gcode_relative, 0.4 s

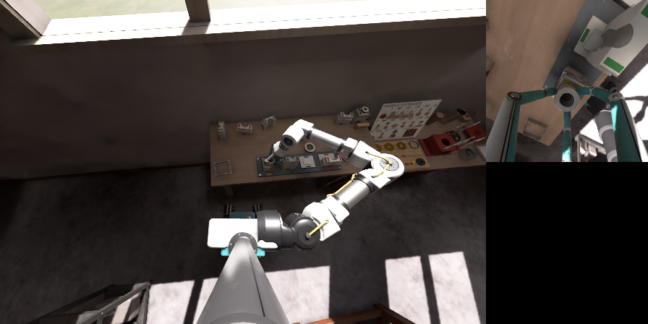R 419 -171 121, -1 19 -98, -99 -10 -1, 45, tips 0 -30 200, 25 15 201, -24 15 200. Base. Camera 45 -8 1060, 36 1 -93, 1 -100 0

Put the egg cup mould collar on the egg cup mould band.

G91 G1 X0.0 Y-1.9 Z-6.4 A-0.9 B0.1 C0.0 S30.8
